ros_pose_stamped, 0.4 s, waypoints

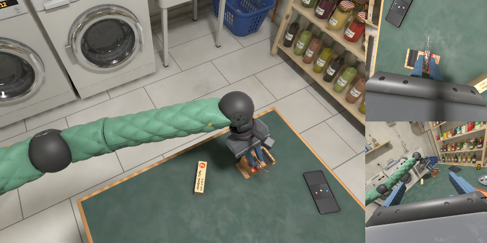R 766 -385 1058, 66 74 -17, 71 -68 -20, 110. L 1089 -23 814, 20 -42 -88, -96 8 -26, 16. Camera 729 -186 1521, 30 46 -83, 84 -54 0
right_pose: {position: {x: 0.7660, y: -0.3854, z: 1.0580}, orientation: {x: -0.725, y: -0.239, z: -0.559, w: 0.324}}
right_gripper: {position: 0.1100}
left_pose: {position: {x: 1.0886, y: -0.0233, z: 0.8144}, orientation: {x: 0.638, y: -0.731, z: 0.232, w: 0.064}}
left_gripper: {position: 0.0162}

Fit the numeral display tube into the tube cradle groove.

right_pose: {position: {x: 0.7663, y: -0.3855, z: 1.0576}, orientation: {x: -0.725, y: -0.240, z: -0.559, w: 0.323}}
left_pose: {position: {x: 1.0869, y: -0.0235, z: 0.8115}, orientation: {x: 0.638, y: -0.731, z: 0.232, w: 0.065}}
left_gripper: {position: 0.0147}
